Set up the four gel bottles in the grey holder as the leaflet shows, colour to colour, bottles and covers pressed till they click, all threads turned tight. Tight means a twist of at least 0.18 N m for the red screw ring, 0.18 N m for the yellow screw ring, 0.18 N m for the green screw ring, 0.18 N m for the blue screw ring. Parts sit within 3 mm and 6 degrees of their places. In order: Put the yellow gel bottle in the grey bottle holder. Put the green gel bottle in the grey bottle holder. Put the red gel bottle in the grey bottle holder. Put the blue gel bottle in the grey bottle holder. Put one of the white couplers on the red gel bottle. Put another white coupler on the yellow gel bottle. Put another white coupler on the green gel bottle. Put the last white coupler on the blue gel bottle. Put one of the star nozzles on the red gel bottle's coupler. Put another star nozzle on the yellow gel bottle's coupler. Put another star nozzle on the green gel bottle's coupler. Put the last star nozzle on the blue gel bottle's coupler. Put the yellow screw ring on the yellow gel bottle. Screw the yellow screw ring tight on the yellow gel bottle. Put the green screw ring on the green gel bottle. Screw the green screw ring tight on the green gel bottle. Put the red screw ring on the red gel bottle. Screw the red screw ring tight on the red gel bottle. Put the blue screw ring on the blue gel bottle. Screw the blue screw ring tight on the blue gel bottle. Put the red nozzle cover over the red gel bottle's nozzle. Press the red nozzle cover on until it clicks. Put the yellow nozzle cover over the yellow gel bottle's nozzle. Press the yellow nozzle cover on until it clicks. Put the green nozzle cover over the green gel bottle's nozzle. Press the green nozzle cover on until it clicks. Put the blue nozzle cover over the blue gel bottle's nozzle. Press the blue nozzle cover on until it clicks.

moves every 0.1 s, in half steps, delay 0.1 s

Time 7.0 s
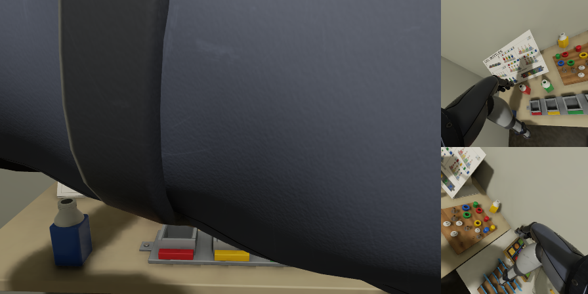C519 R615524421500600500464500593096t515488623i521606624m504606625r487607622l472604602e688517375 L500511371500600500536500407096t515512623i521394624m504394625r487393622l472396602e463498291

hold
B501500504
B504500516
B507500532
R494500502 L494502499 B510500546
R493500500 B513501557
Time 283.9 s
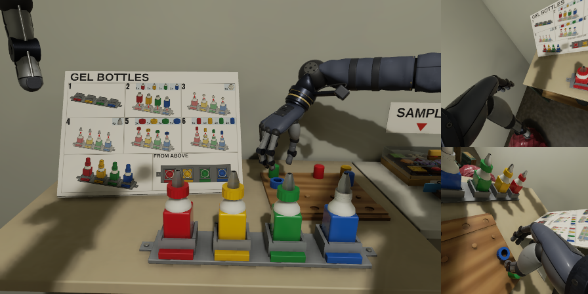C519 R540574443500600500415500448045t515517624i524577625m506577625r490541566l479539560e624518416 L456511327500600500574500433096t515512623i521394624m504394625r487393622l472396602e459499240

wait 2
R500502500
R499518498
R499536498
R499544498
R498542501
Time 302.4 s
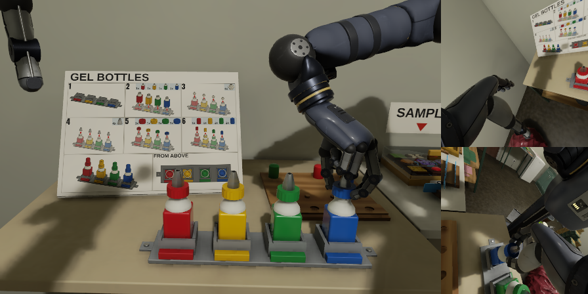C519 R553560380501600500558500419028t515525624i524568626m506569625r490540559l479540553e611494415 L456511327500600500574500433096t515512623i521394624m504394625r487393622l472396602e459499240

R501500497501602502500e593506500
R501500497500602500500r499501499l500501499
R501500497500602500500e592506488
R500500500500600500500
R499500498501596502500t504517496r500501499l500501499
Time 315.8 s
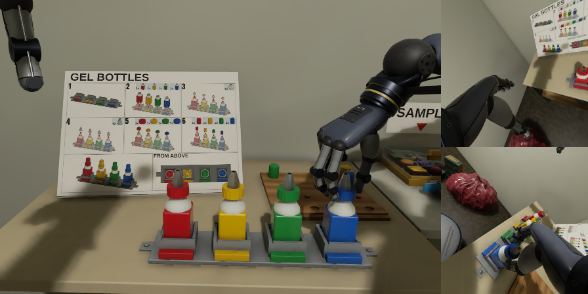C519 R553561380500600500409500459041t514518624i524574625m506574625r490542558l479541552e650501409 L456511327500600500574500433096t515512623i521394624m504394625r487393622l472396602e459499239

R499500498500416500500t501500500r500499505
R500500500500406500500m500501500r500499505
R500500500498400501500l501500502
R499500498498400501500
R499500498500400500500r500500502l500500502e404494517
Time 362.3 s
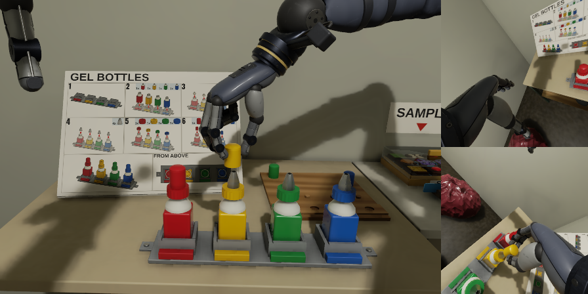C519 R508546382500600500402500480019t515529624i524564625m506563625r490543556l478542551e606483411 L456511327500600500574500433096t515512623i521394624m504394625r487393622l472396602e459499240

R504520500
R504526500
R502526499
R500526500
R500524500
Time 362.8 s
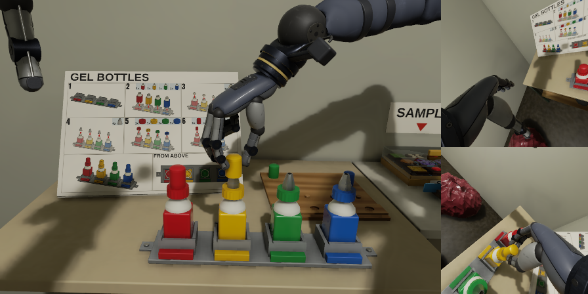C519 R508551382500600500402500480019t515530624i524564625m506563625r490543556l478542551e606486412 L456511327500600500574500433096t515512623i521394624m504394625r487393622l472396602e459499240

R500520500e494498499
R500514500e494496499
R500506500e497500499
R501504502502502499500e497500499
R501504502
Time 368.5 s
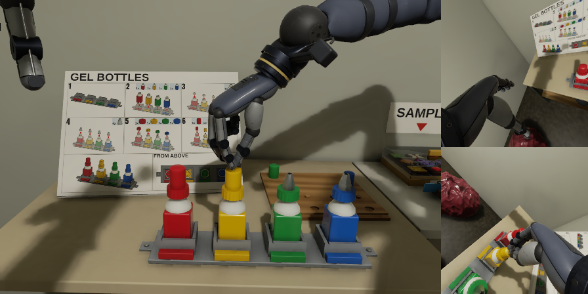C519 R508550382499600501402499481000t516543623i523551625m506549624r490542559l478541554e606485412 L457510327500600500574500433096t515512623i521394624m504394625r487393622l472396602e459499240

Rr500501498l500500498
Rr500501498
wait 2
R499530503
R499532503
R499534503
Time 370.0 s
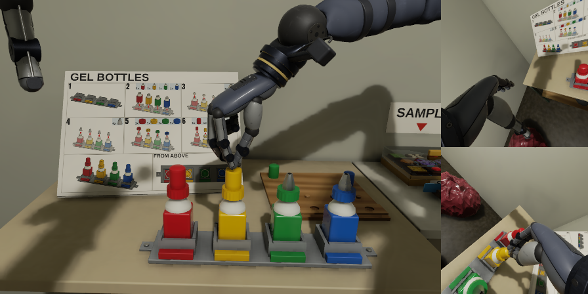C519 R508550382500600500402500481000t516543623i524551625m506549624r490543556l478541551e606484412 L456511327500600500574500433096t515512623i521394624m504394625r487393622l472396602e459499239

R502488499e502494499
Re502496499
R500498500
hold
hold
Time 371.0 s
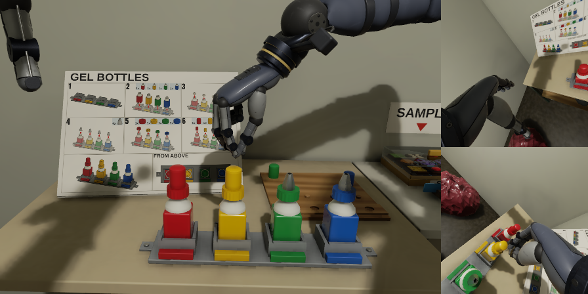C519 R512547391500600501402500481000t516542623i523555625m506553624r490542558l478540553e613486413 L456511327500600500574500433096t515512623i521394624m504394625r487393622l472396602e459499240

R539512594t499478502i500517501m500520501r500498507e550528508
R538510592l500500503e545530507
R539510591i500504500e538528504
R539510594r500500502l500500502e533526503
R539510594e525526503
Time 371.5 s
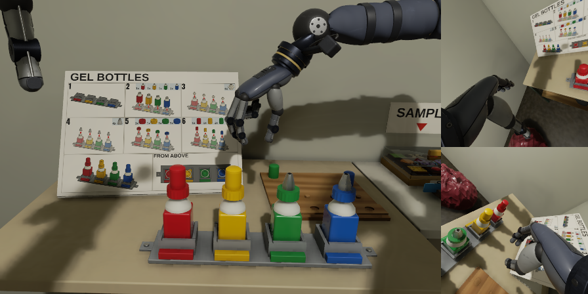C519 R523550416500600500402500481037t515521625i524572626m506573625r490540565l478539558e624494415 L456511327500600500574500433096t515512623i521394624m504394625r487393622l472396602e459499240

R538510592500498500500l501500502e520522501
R539512591e513518501
R539512591e504514502
R537512591
R536518589
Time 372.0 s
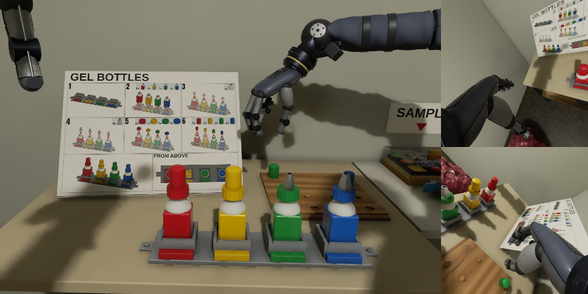C519 R533553442500600500402500480037t515520625i524572626m506573625r490540566l479539559e627499415 L456511327500600500574500433096t515512623i521394624m504394625r487393622l472396602e459499239

R532534577
R527548564
R517562546
R510566527
R505556511e493518500
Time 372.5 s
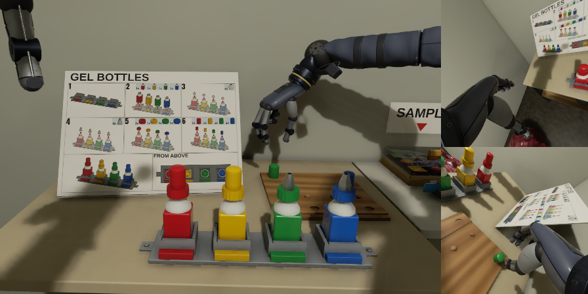C519 R540565456500600500402500480037t515520625i524572626m506573625r490540566l479539559e624506416 L456511327500600500574500433096t515512623i521394624m504394625r487393622l472396602e459499239

R502538503
R500518500
R500506500
hold
hold
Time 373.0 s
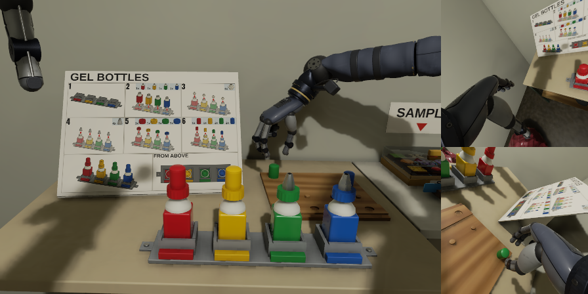C519 R540572458500600500402500480037t515520625i524572626m506573625r490540566l479539559e623509416 L456511327500600500574500433096t515512623i521394624m504394625r487393622l472396602e459498239

hold
R499518498
R499536498
R499544498
R500540500
R500530500
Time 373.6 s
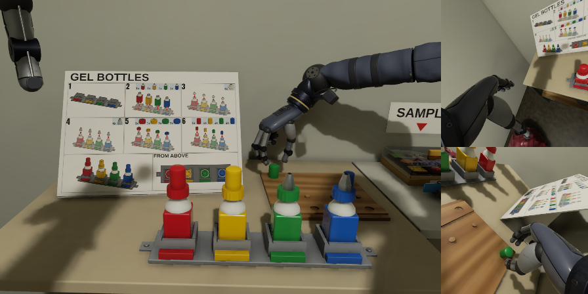C519 R540579457500600500402500480037t515520625i524572626m506573625r490540566l479539559e621513416 L456511327500600500574500433096t515512623i521394624m504394625r487393622l472396602e459498239

R500518500500502500500
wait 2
R500500500
hold
Rt500505500i500495500m500496500
Rt500506500i500494500m500495500
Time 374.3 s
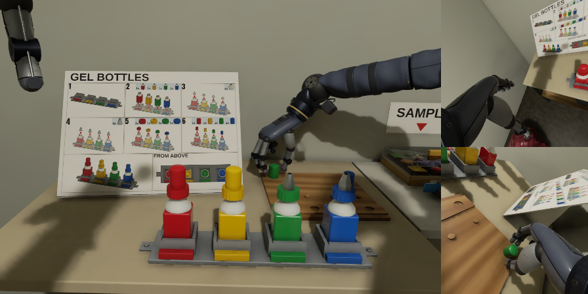C519 R540583457500600500402500481037t515520625i524572626m506573625r490540566l479539559e621514416 L456511327500600500574500433096t515512623i521394624m504394625r487393622l472396602e459498239

Rt500506500i500494500
Rt500505500i500494500m500495500
Rt500505500i500494500m500495500
Rt500505500i500493500m500495500
Rt500500499i499499499m500495500
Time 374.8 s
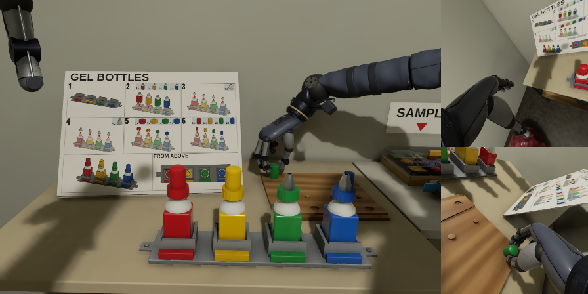C519 R540583457500600500402500481022t515528625i524564626m506566625r490540566l479539559e621514416 L456511327500600500574500433096t515512623i521394624m504394625r487393622l472396602e459498239

Rm500495500
Rt501507499i499495499m500499500
Rt501513498i500492499m500499499r500501498l500500498
Rt501515497i499491498m500498498r500500497
Rm500496498r500500497l501500497
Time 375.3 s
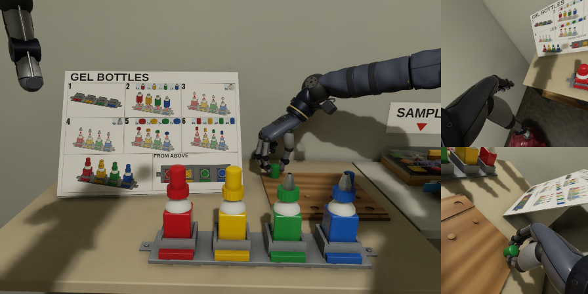C519 R540583457500600500402500481019t515529625i525562626m506563626r490540565l479539558e621514416 L456511327500600500574500433096t515512623i521394624m504394625r487393622l472396602e459498239

Rr500500497
Rr500500497l501501497
hold
R501498497m500495498r500500497l500500498
R500482493t502514496l500500498
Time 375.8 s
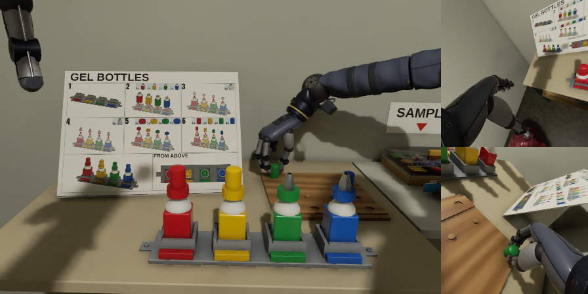C519 R540583457500600500402500481018t514529625i524562626m506563625r490540561l479540554e621514416 L456511327500600500574500433096t515512623i521394624m504394625r487393622l472396602e459498239

R498464482i499491497r500500497l500500498e514476500 Le500502500
R494454454l500501498e531468497
R490452421r500501498e542464495
R490450407e545466492
R491452404t503516495i498491497m500494497r499501499l500501499e538472492
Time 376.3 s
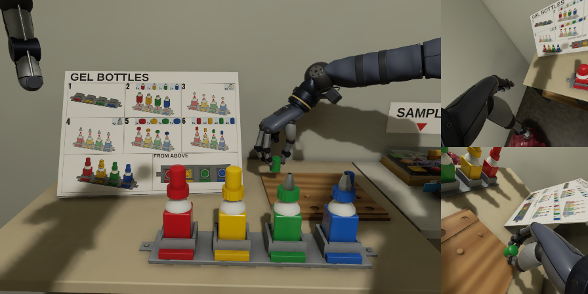C519 R538574447500600500402500481018t514529625i525562626m506563625r491540558l479541552e628508416 L456511327500600500574500433096t515512623i521394624m504394625r487393622l472396602e459498239

R488452403i498490497r499501499e531474492
R488452403e523470492
R488452403r500502499
R489452405
R489452405
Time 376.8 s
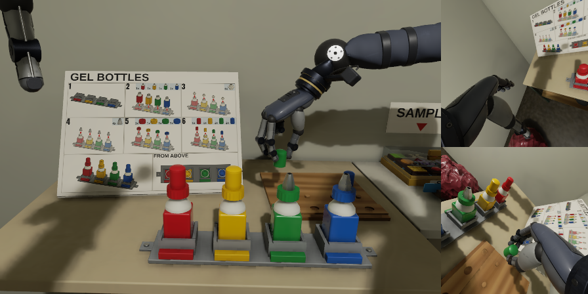C519 R535559418500600501402500481018t515529624i525562626m506563625r490542556l478542551e636499413 L456511327500600500574500433096t515512623i521394624m504394625r487393622l472396602e459499240

R489452405
R488452403e491466497
R488452403e483462496
R489454405e479464497
R491462411e475468497
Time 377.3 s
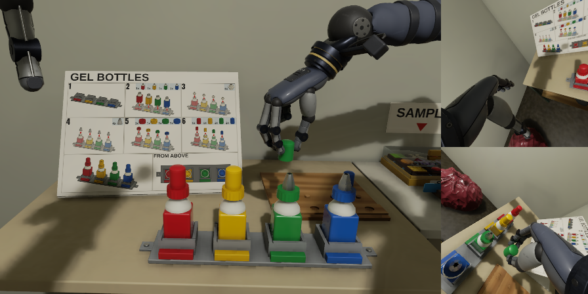C519 R532546392500600501402500481018t515529624i525562626m506563625r490543556l478542551e633490412 L456511327500600500574500433096t515512623i521394624m504394625r487393622l472396602e459499240

R494490439e478482500
R497516469e484494501
R498518489
R499508498498498501500
hold
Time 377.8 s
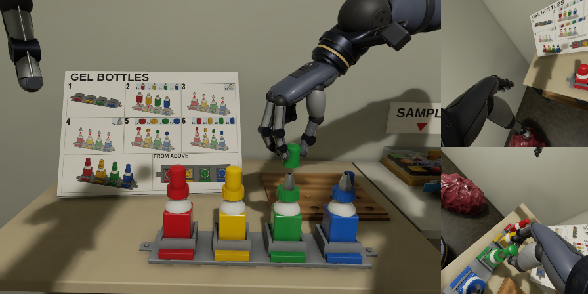C519 R531545381500600500402500480018t515529624i525562626m506563625r490543556l478542551e629488413 L456511327500600500574500433096t515512623i521394624m504394625r487393622l472396602e459499240

hold
hold
hold
hold
R501510502
R501520502
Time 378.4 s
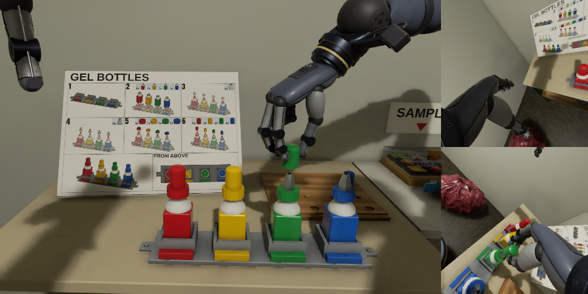C519 R531546381500600500402500480018t515529624i525562626m506563625r490543556l478542551e629488413 L456511327500600500574500433096t515512623i521394624m504394625r487393622l472396602e459499240

R502526499
R500526500
R500526500
R500524500
R500518500
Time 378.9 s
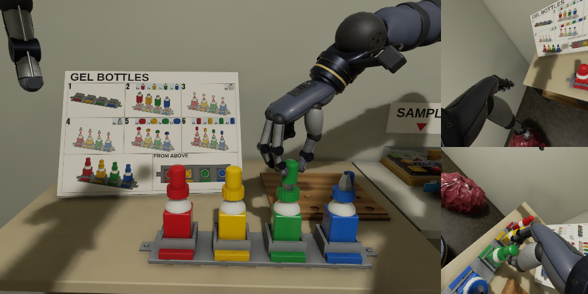C519 R531553381500600500402500480018t515529624i525562626m506563625r490543556l478542551e628491414 L456511327500600500574500433096t515512623i521394624m504394625r487393622l472396602e459499240

R500514500
hold
R500502500
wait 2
Rt502508498i498495498m500497499
Rt501500500i500499500m500499500
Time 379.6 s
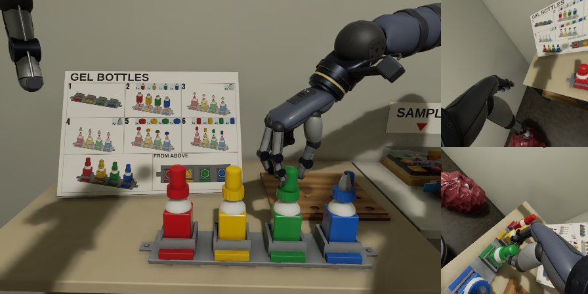C519 R531555381500600500402500480018t515529624i525562626m506563624r490543556l478542551e628492414 L456511327500600500574500433096t515512623i521394624m504394625r487393622l472396602e459499240

Rt500499500i500502500m500502500
Rt500498500i500503500m500503500
Rt500497500i500504500m500504500
Rt500493499i500510499m500508500r500499502l500499501
Rt500494500i499509500r500497503l501497503
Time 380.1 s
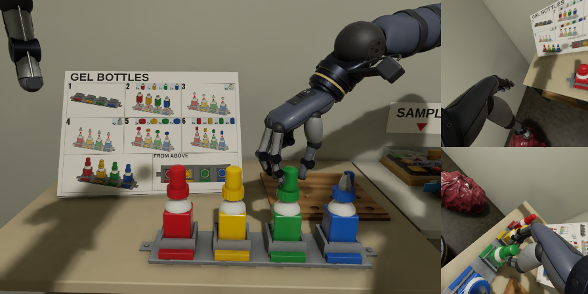C519 R531555381500600500402500480029t515524624i525568626m506568625r490542556l478541551e628492414 L456511327500600500574500433096t515512623i521394624m504394625r487393622l472396602e459499240

Ri499506500r500498506l500498505
Ri499502500m500502501r500499504
Rl500500502
R500492500r500500502l501500502
R500482500
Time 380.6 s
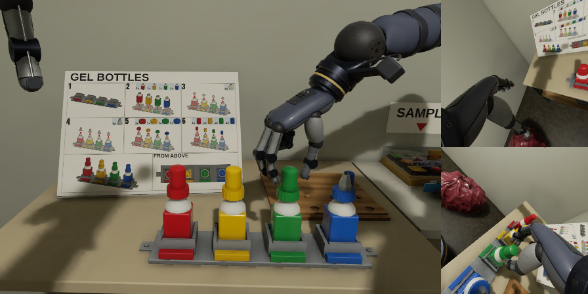C519 R531555381500600500402500480038t515520625i524574626m506573626r490540562l478539556e628491414 L456511327500600500574500433096t515512623i521394624m504394625r487393622l472396602e459499240

R503474501r500500502
R503470501r500500502l500500502
R500476500r500500502
R500488500r500500502l500500502
hold
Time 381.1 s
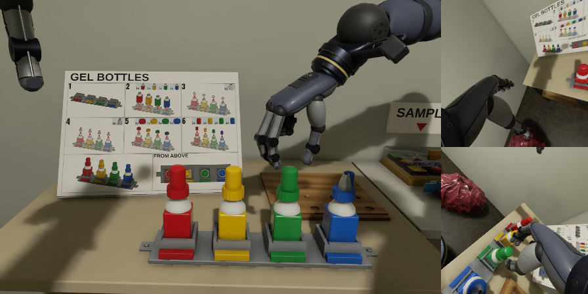C519 R531549381500600500402500480038t515520625i524574626m506573626r490540565l479539559e629490413 L456511327500600500574500433096t515512623i521394624m504394625r487393622l472396602e459499240

hold
Rt500505500i500495500m500495500
Rt500506500
Ri500494500m500494500
Rt500505500i500494500m500494500
Rt500505500i500494500m500494500
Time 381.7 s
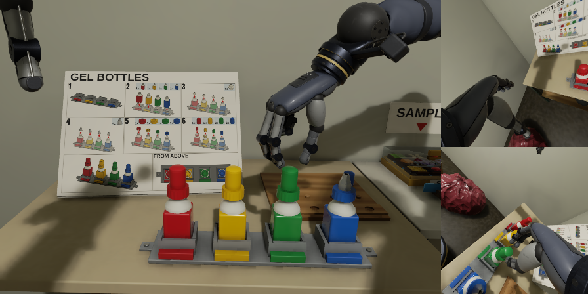C519 R531549381500600500402500480025t515526625i524567626m506566626r490540566l479539560e629490413 L456511327500600500574500433096t515512623i521394624m504394625r487393622l472396602e459499240

Rt500505500i500494500m500494500
Rt500505500i500494500m500494500
Rt500505500i500494500m500494500
Rt500505500i500494500m500494500
Rt500505500i500494500m500494500
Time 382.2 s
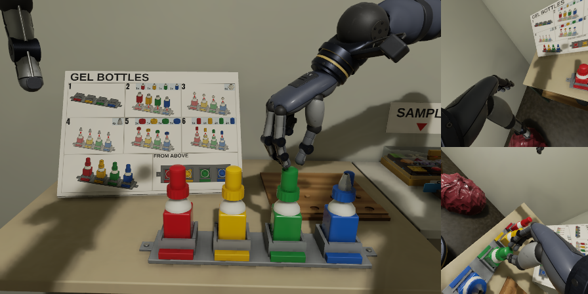C519 R531549381500600500402500480008t515534625i524557626m506556626r490540566l479539560e629490413 L456511327500600500574500433096t515512623i521394624m504394625r487393622l472396602e459499240

Rt500505500i500494500m500494500
Rt500505500i500495500
Rt500506499m500498499
Rt500503499i499497499m500498499
R500502500t500506498i499496498m500497498r500500499l500500499
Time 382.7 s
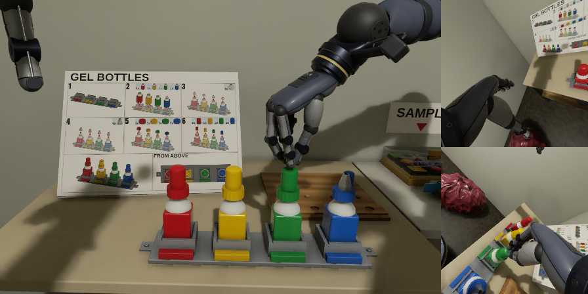C519 R531549381500600500402500480000t515541624i524551626m506551625r490540566l479539560e629490413 L456511327500600500574500433096t515512623i521394624m504394625r487393622l472396602e459499240

Rt501511496i498494497m499494497r500500497l501500497
Rt500504499i499498499m500498499
Rr500500497l501501497
Rr500500497
Rr500501498l500501498
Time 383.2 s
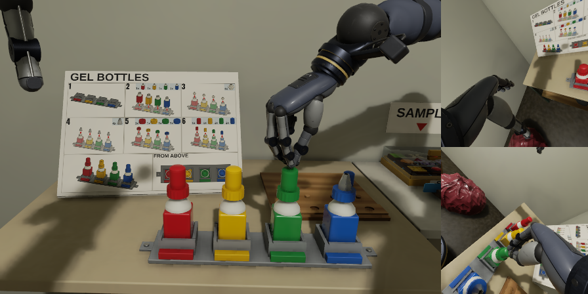C519 R531549381500600500402500480000t515541624i523550625m507550625r490540562l479540556e629490413 L456511327500600500574500433096t515512623i521394624m504394625r487393622l472396602e459499240

R500502500
R500508500m499498499
R500516500e497494499
R502520499e494496499
R503528501t501507498i499496499m500495499e494508502
hold
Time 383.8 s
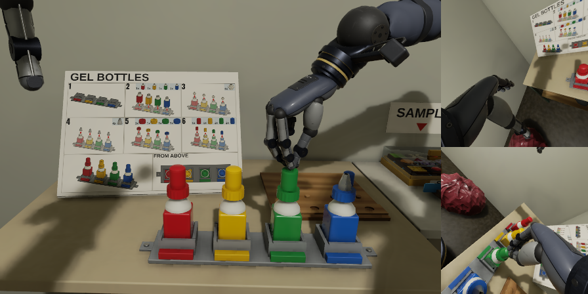C519 R531550381499600500402499480000t514541624i523549625m506550625r490541561l479540555e629489413 L456511327500600500574500433096t515512623i521394624m504394625r487393622l472396602e459499240

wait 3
R504528502
R504530502
R504532502
hold
hold
R504534502
hold
hold
R504522502
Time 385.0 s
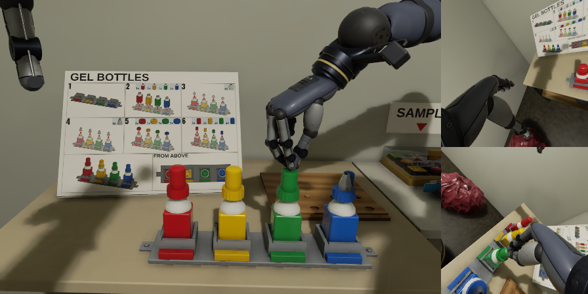C519 R531550381498600501402498480000t514540625i523548625m506548625r490541561l479540555e629490413 L456511327500600500574500433096t515512623i521394624m504394625r487393622l472396602e459499239

R504510502
R504498502
R503490501
R501490502t501506498i500499499m499500498l500500501
R500494500m499499498r500500501
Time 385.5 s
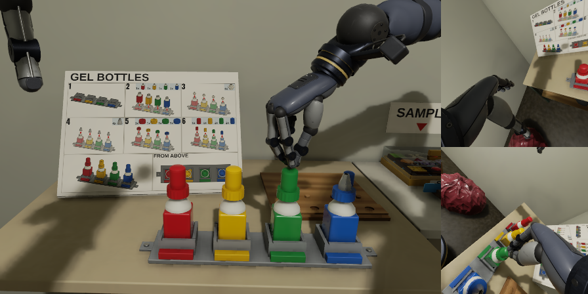C519 R531549381500600500402500480000t515541624i523549625m506549625r490541561l479540555e629489413 L456511327500600500574500433096t515512623i521394624m504394625r487393622l472396602e459499240

Rt501509497i499497499m500498498
Rt501511496i498495498m500495498r499500499l500500499
Rt501512496r499500497l500501498
Rt501513495i498494497m499494497
Rt501505498i500498499m500498499r500501497l500501498
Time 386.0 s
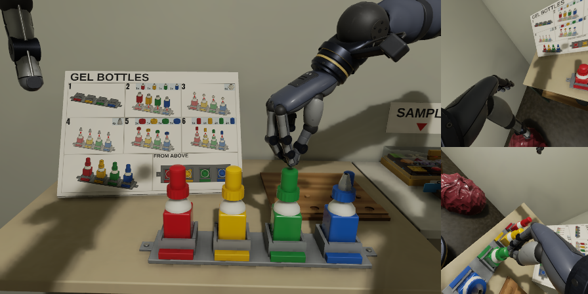C519 R531548381500600500402500480000t515543624i523550625m506549625r490541559l478541554e629489413 L456511327500600500574500433096t515512623i521394624m504394625r487393622l472396602e459499240

Rt500503499m500499499
R501496502t501502499i500499500m500500499r500501499
R509480511t500497500i500504501m500505501r500500502l501499501
R521468525500496500500t500486500i502514501m500515501r500500504l501498505
R540486548500492500500t500480501i501519501m500521501r500499503l500499503
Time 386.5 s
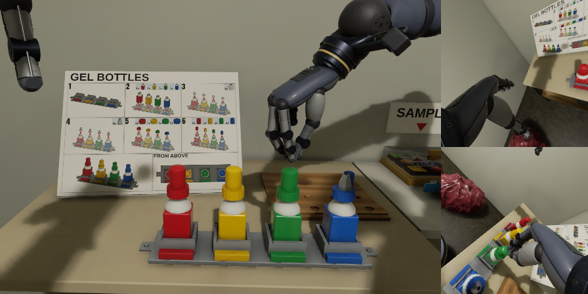C519 R533545384500600500402500479002t515538624i524555626m506556626r490542560l479540554e633490412 L456511327500600500574500433096t515512623i521394624m504394625r487393622l472396602e459499240

R558514568500490500500t500483500i500518499r500497504l501498503
R565528579499488498500m500509499r500498504l501499503e570542486
R565530579499488498500t500496500e565534482
R563530576502488499500i499501500
R563530576502488499500r500501501l500500501
